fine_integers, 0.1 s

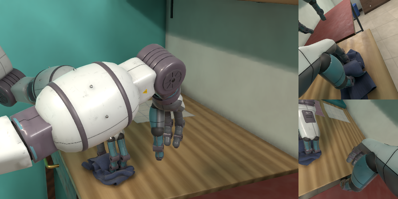R 593 -359 150, -1 0 -100, 64 77 -1, 61, tips 21 17 153, 30 99 154, 6 99 154. L 487 -175 26, 1 -1 -100, -36 93 -1, 38, tips 22 -29 153, 30 -88 155, 6 -86 154. Base. Camera 288 -1158 543, 30 91 -30, 95 -31 1
59322,-35864,14985,-10655,-29506,93,6140,2134,1734,15298,2976,9899,15431,567,9930,15426,48744,-17466,2618,-5761,30767,-181,3771,2156,-2895,15335,2991,-8782,15477,582,-8630,15443,0,0,0

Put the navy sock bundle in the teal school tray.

59350,-35863,14971,-10654,-29504,94,6171,2142,1727,15298,2973,9892,15431,570,9909,15420,48719,-17344,2329,-5770,30793,-26,2907,2156,-3295,15335,2991,-8182,15477,582,-8130,15443,4,13,-2
